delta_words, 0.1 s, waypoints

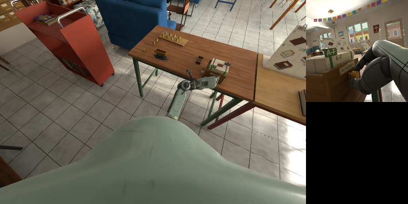R 448 584 525, 65 49 58, 75 -52 -41, 7, tips 19 37 148, 22 75 150, 8 52 81, -13 49 72. Base. Camera 631, 0 87 49, 100 0 0

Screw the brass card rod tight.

R right 0 tipaway 7 tipleft 13 close 7t502517495i502484495m500500497r500501498 B499500500
